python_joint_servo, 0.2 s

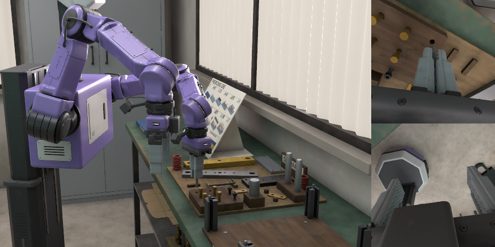R joints 165 -14 -33 111 44 -78 -18, 417 -385 1022, 0 0 -100, 0 -100 0, 94. L joints 102 7 79 85 73 98 -92, 465 -65 876, 1 0 -100, -66 75 -1, 7. Torso joints 657. Base. Camera 643 -1477 1404, -14 96 -25, 99 15 0
right.servo_j([2.886, -0.248, -0.578, 1.932, 0.763, -1.359, -0.308])
right.gripper.move(0.094)
left.servo_j([1.780, 0.116, 1.375, 1.481, 1.272, 1.702, -1.609])
left.gripper.move(0.007)
torso.move(0.657)
base.move(0.000, 0.000, 0.000)

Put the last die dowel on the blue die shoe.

right.servo_j([2.888, -0.250, -0.577, 1.933, 0.763, -1.359, -0.307])
left.servo_j([1.816, 0.249, 1.383, 1.617, 1.272, 1.722, -1.520])
left.gripper.move(0.000)
base.move(0.000, 0.000, 0.001)
